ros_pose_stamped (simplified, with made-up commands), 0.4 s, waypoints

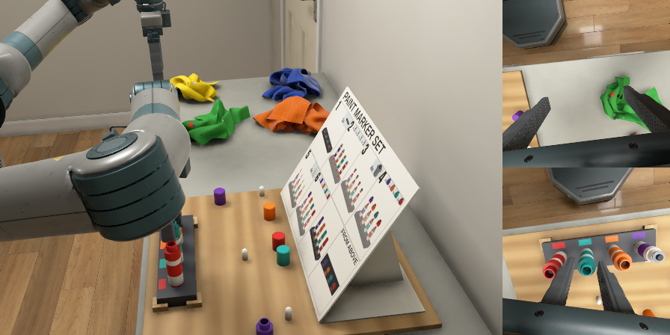R 459 -102 119, 0 0 -100, 31 95 0, 39. L 456 396 243, 0 0 -100, 0 100 0, 128. Camera 496 -974 746, 12 86 -50, 99 -16 -4
right_pose: {position: {x: 0.4585, y: -0.1019, z: 0.1194}, orientation: {x: 0.158, y: 0.987, z: 0.001, w: 0.000}}
right_gripper: {position: 0.0391}
left_pose: {position: {x: 0.4560, y: 0.3964, z: 0.2433}, orientation: {x: 0.000, y: -1.000, z: 0.000, w: 0.001}}
left_gripper: {position: 0.1280}

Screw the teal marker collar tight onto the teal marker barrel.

right_pose: {position: {x: 0.4584, y: -0.1021, z: 0.1197}, orientation: {x: -0.362, y: 0.932, z: 0.000, w: -0.001}}
left_pose: {position: {x: 0.4562, y: 0.3963, z: 0.2434}, orientation: {x: 0.000, y: -1.000, z: -0.001, w: 0.001}}
